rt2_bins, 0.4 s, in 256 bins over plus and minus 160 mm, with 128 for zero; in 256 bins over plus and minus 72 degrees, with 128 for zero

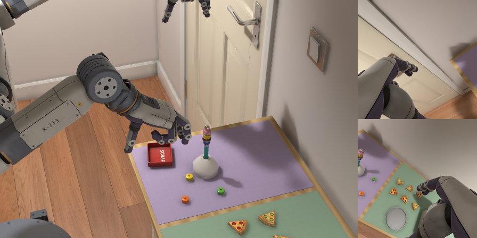R 405 -493 1151, 0 0 -100, 100 0 0, 96, tips 15 -12 123, 23 106 124, 6 106 125, -10 39 72, -21 37 70. L 625 -17 1155, 0 0 -100, -100 0 0, 96, tips 15 12 123, 23 -106 124, 6 -106 125, -10 -40 66, -21 -39 60. Camera 179 -1392 1973, 23 74 -63, 95 -30 -1

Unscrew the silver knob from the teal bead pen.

0 131 132 126 128 128 125 43 128 137 129 129 116 129 129 118 128 128 129 125 128 128 125 128 125 123 123 129 128 43 128 119 129 129 140 129 128 138 128 128 128 128 128 128 128
